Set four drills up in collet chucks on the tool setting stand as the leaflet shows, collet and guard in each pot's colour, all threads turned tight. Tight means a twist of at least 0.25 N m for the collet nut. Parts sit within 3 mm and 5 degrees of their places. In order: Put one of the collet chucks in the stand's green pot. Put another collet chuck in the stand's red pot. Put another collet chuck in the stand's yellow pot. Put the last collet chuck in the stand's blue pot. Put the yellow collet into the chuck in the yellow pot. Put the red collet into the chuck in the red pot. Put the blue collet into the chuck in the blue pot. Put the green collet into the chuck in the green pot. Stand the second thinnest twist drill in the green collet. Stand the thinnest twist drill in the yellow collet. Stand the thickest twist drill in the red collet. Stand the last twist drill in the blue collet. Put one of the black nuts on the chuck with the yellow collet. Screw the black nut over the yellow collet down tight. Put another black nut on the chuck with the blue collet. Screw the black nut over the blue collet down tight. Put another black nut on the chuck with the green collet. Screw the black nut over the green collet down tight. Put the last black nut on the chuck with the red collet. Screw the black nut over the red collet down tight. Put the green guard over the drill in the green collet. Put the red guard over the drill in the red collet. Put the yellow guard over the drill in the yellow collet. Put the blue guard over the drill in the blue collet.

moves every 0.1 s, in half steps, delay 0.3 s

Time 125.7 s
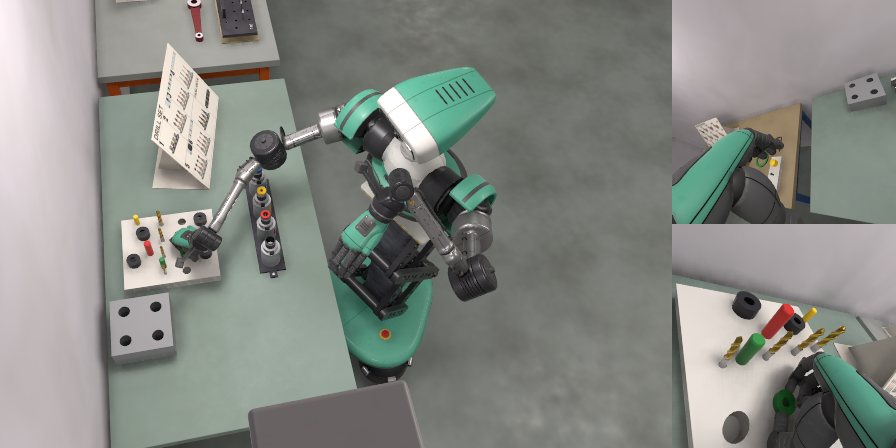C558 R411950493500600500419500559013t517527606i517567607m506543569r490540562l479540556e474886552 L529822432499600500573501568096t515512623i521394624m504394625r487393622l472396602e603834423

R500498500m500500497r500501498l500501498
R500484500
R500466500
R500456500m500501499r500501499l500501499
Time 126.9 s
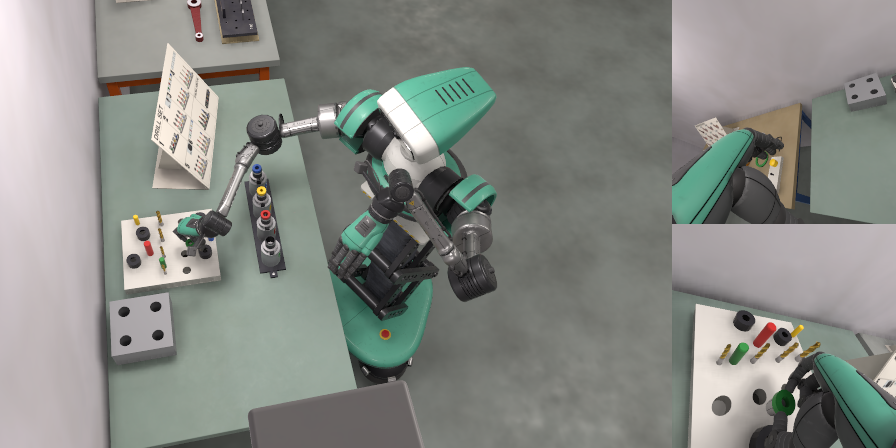C558 R419932493499600500411499545014t517527606i517566608m506545563r490542556l478542551e470880564 L529822431499600501573500568096t515512623i521394624m504394625r487393622l472396602e603834423

R593468503500464500500
R593472503499464498500
R593472503501466497500
R595474502501466497500
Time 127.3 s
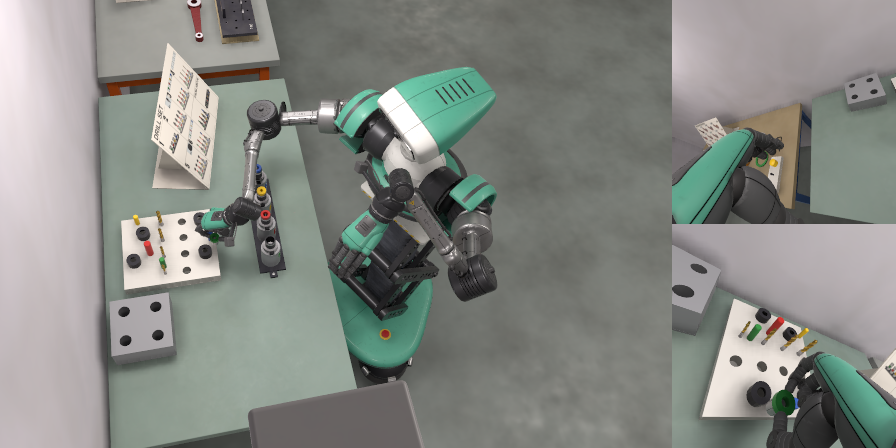C558 R439924494499600500402499520014t517527606i517566608m506545563r490542556l478542551e469877575 L529822432499600501573501568096t515512623i521394624m504394625r487393622l472396602e603834423

R594476500501464497500
R588480501501466497500
R579486501501470497500
R561496502499476498500
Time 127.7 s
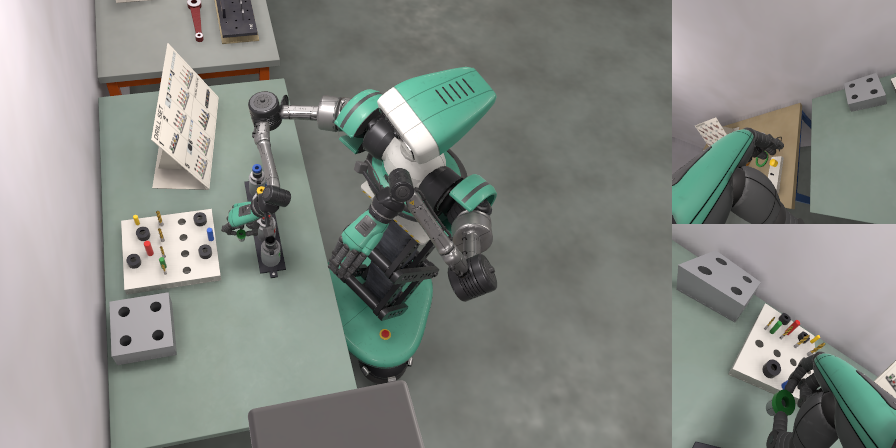C558 R459918495499600500400499494014t517527606i517566608m506545563r490542556l478542551e470875581 L529822432499600500573501568096t515512623i521394624m504394625r487393622l472396602e603834423

R542502502500484500500t499506497
R521504500502492499500
R506502499
hold
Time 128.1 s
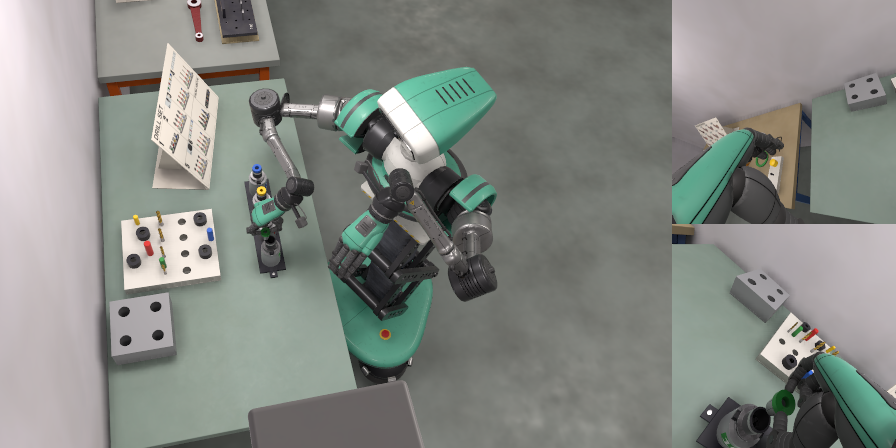C558 R476915496500600500404500471014t517527606i517566608m506545563r490542556l478542551e470874583 L529822432499600500573501568096t515512623i521394624m504394625r487393622l472396602e603834423

hold
R500508500
R498516501
R498518501
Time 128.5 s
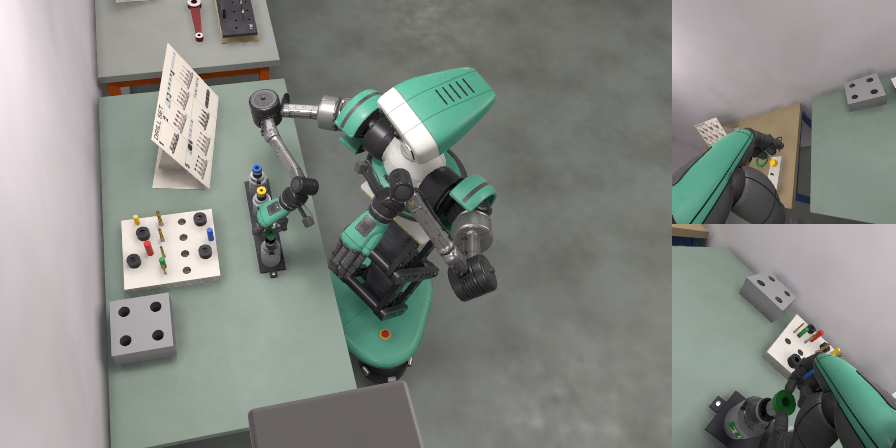C558 R478916496500600500405500468014t517527606i517567608m506545563r490542556l478542551e470875583 L529822431499600500573501568096t515512623i521394624m504394625r487393622l472396602e603834423

R498518501
R501520502
R501518502
R501518502
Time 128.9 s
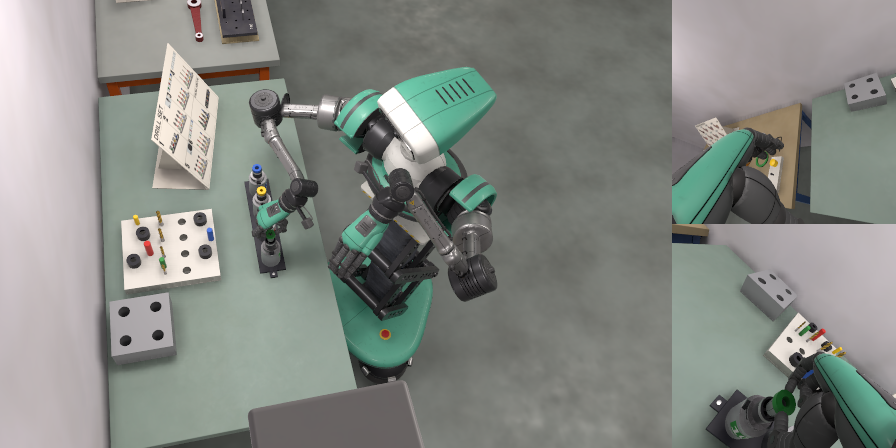C558 R478919496500600501405500468014t517527606i517567608m506545563r490542556l478542551e470876583 L529822432499600500573501568096t515512623i521394624m504394625r487393622l472396602e603834423

R499520503
R500518500
R500514500
hold
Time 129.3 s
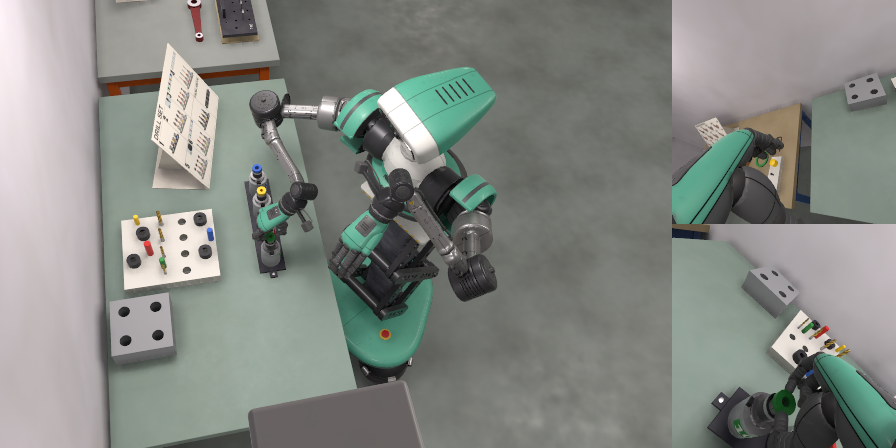C558 R478923496500600501405500468014t517527606i517567608m506545563r490542556l478542551e470877584 L529822432499600500573501568096t515512623i521394624m504394625r487393622l472396602e603834423

R501502502
hold
hold
R500502500t500503499i501496499
